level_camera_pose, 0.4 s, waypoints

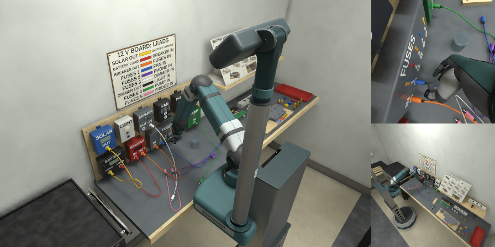R -112 1022 1277, -73 68 10, 65 63 43, 11, tips 17 29 106, 18 65 108, 6 44 72. Base. Camera 1951, 0 57 82, 100 0 0
R472756569427568510565563543011t500500500i500500500m500500500 B500500500

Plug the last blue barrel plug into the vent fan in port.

R487754570434575502559551562011m500500502 B499500500
